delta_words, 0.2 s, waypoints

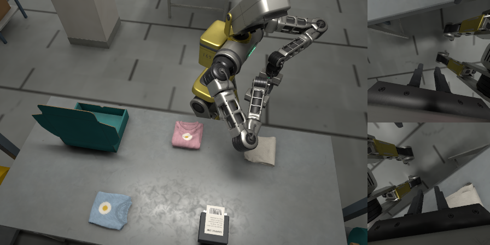R 371 1105 789, 11 99 4, 83 -7 -55, 29. L 453 1106 915, 0 99 -12, -84 7 54, 29. Base. Camera 1207, 0 84 54, 100 0 0

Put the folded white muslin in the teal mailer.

L right 0 B502500485
